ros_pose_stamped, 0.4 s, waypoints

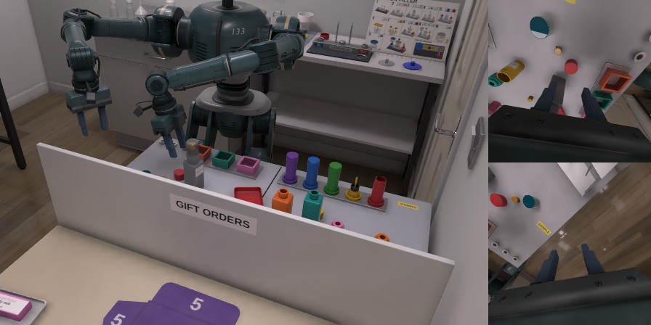R 540 -258 171, 0 0 -100, 78 -63 0, 45. L 482 -30 106, 4 24 -97, -99 17 0, 48. Base. Camera 1509 394 795, -81 -18 -56, -23 97 3
right_pose: {position: {x: 0.5402, y: -0.2582, z: 0.1711}, orientation: {x: 0.902, y: 0.431, z: -0.001, w: 0.001}}
right_gripper: {position: 0.0448}
left_pose: {position: {x: 0.4815, y: -0.0301, z: 0.1057}, orientation: {x: -0.640, y: 0.759, z: 0.080, w: 0.092}}
left_gripper: {position: 0.0481}
base: {forward: 0.0000, left: 0.0000, turn_left: 0.000}

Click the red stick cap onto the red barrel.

right_pose: {position: {x: 0.5402, y: -0.2582, z: 0.1710}, orientation: {x: 0.902, y: 0.431, z: -0.001, w: 0.001}}
left_pose: {position: {x: 0.4821, y: -0.0318, z: 0.0167}, orientation: {x: -0.640, y: 0.759, z: 0.079, w: 0.095}}
